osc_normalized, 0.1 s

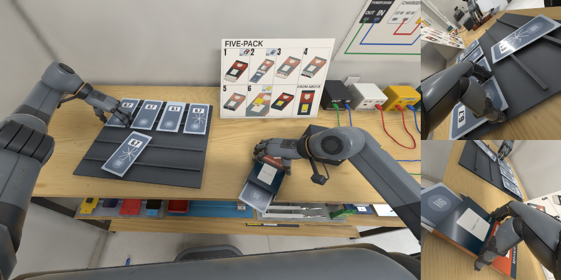R 393 -232 26, 6 -4 -100, 60 80 0, 96, tips 17 -14 121, 29 102 125, 6 100 125, -17 99 121. L 631 344 27, 3 -2 -100, 18 98 -1, 83, tips 17 3 124, 28 -97 125, 6 -97 124, -13 -40 61. Base. Head -4 53. Camera 124 -5 534, 60 -4 -80, -7 -100 0

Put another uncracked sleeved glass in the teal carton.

[0.000, 0.000, 0.000, 0.000, 0.000, 0.000, -0.74, 0.000, 0.000, 0.000, 0.000, 0.000, 0.000, 0.000, 0.000, 0.000, 0.000, 0.000, 0.000, 0.000, 0.000, 0.000, 0.000, 0.000, 0.000, -0.42, 0.000, 0.000, 0.000, 0.000, 0.000, 0.000, 0.000, 0.000, 0.000, 0.000, 0.000, -0.007, 0.000, 0.000, 0.000, 0.000, 0.000]
